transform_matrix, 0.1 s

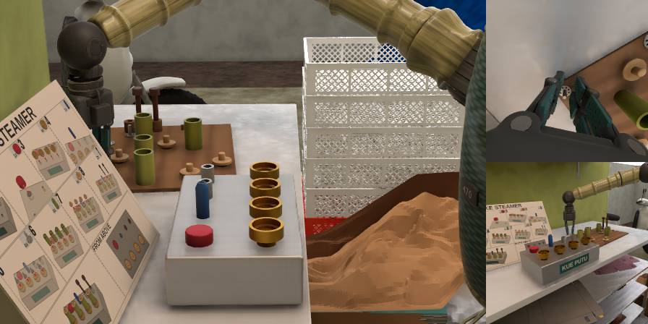R 794 -329 42, 0 0 -100, -81 -58 0, 21. Camera 732 1112 581, -14 -92 -35, -99 16 -2
matrix: 0.582 -0.813 -0.004 0.794 -0.813 -0.582 -0.003 -0.329 0.001 0.005 -1.000 0.042; gripper: 0.021

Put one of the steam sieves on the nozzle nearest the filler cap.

matrix: 0.582 -0.813 -0.003 0.794 -0.813 -0.582 -0.003 -0.330 0.001 0.004 -1.000 0.040
